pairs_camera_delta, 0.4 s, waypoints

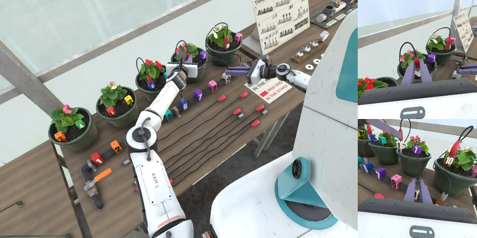R 258 -248 1014, -77 -17 61, 50 -75 43, 13. L 43 -294 939, 21 -60 77, 98 9 -19, 17. Base. Camera 813, -12 -55 -83

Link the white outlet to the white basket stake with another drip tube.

R: position x=+5 y=+17 z=+23 rotation rx=-0.7 ry=+0.8 rz=-0.5 grip=-13 | L: position x=+2 y=+18 z=+23 rotation rx=-0.8 ry=-0.2 rz=+0.1 grip=-17 | base forward=+0 left=+0 turn_left=+0.0
